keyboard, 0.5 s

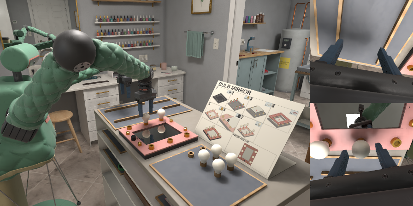R -55 453 1082, 0 100 0, -72 0 -70, 60. L -188 420 1299, 0 100 0, 53 0 -85, 78. Base. Camera 552, -1 35 94, 100 2 0

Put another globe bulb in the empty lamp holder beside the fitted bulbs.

R> d61 r21 s86 q13 L> s1
